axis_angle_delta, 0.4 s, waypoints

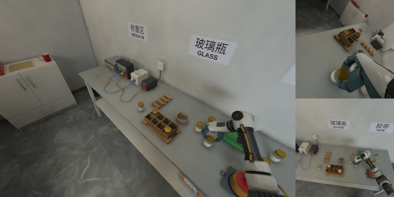R 501 -330 73, 0 0 -100, 46 89 0, 39, tips 15 17 124, 24 71 125, 7 71 125, -10 40 65, -22 39 59. Base. Camera 88 2 705, 76 6 -65, 7 -100 0

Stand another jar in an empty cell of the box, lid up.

position: 0.0 0.0 0.6; gripper: 2.2; thumb: 0.1 1.9 -0.4; index: -0.1 -1.0 -0.2; middle: -0.1 -1.0 -0.3; ring: 0.0 0.0 -0.5; little: 0.1 0.1 -0.4
